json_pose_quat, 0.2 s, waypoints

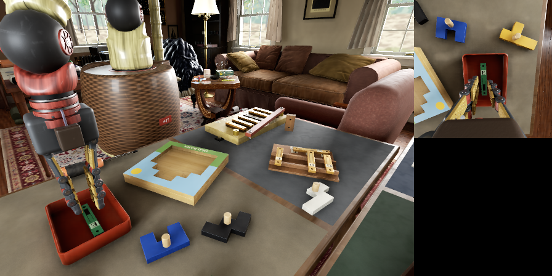R 452 -426 58, 0 0 -100, -17 -99 0, 23. Camera 850 -544 348, -57 70 -43, 78 63 -1
{"arm": {"position": [0.452, -0.426, 0.058], "rotation": [0.001, -0.997, 0.083, -0.002], "gripper": 0.023}}

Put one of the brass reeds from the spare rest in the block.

{"arm": {"position": [0.463, -0.402, 0.087], "rotation": [0.002, -0.998, 0.070, 0.001]}}
